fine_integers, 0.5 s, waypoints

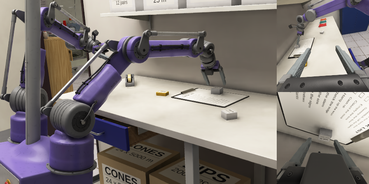R 778 -135 930, 57 16 -80, -36 93 -6, 72. L 423 197 1089, 15 -94 -31, -98 -12 -14, 80. Camera -562 -1132 1324, 62 74 -25, 76 -65 -7
77762,-13480,93030,-4810,24573,702,7168,42285,19710,108894,15009,-14721,12277,8000

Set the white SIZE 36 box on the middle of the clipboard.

70585,-19098,95732,-12412,23343,-1113,7168,42307,19700,108886,15016,-14722,12274,8000
